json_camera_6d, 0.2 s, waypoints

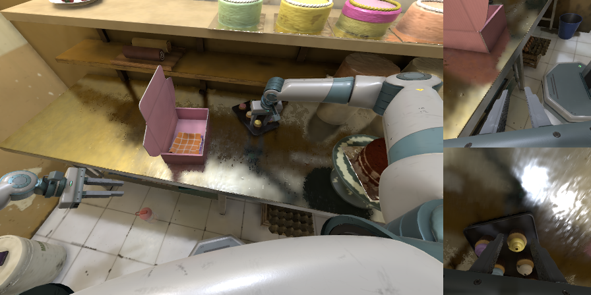R 192 -129 851, -2 34 94, -100 6 -5, 58. L -406 165 649, 67 22 71, 33 77 -55, 33. Base. Head -12 54. Camera 663, 0 -58 -81
{"right": {"position": [0.192, -0.129, 0.851], "rotation": [0.069, 0.940, -0.333, -0.997, 0.057, -0.047], "gripper": 0.058}, "left": {"position": [-0.406, 0.165, 0.649], "rotation": [0.665, -0.603, -0.440, 0.334, 0.768, -0.546], "gripper": 0.033}, "base": [0.000, 0.000, 0.000], "head": [-0.201, 0.948]}

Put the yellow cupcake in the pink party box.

{"right": {"position": [0.192, -0.124, 0.862], "rotation": [0.070, 0.941, -0.330, -0.997, 0.058, -0.048], "gripper": 0.058}, "left": {"position": [-0.406, 0.165, 0.649], "rotation": [0.664, -0.603, -0.441, 0.334, 0.768, -0.546], "gripper": 0.033}, "base": [0.000, 0.000, 0.000], "head": [-0.200, 0.948]}
